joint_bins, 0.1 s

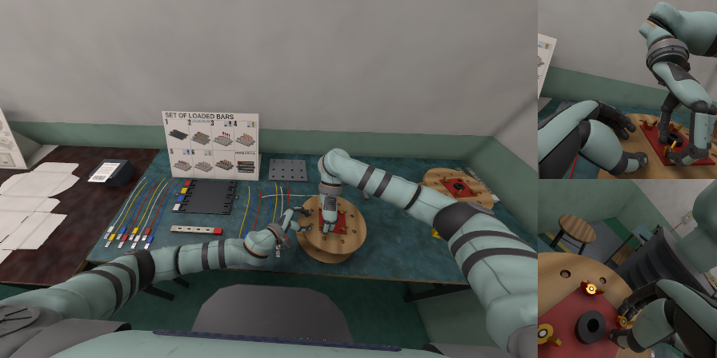R joints 52 41 -59 91 145 -131 -67, 351 -163 126, 0 0 -100, -99 13 0, 20, tips 13 23 104, 20 55 105, 6 55 105. L joints 28 23 -71 103 -24 -40 147, 364 -110 121, 12 -89 -44, -98 -5 -17, 29, tips 14 -18 105, 20 -61 105, 5 -60 105. Torso joints 384. Base. Head 3 49. Camera 77 4 663, 65 3 -76, 5 -100 0

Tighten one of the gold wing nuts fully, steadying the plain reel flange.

128 128 128 128 128 128 128 50 128 131 128 128 125 128 128 125 128 128 128 128 128 128 128 128 115 128 128 128 128 128 128 128 128 128 128 128 128 128 128 128
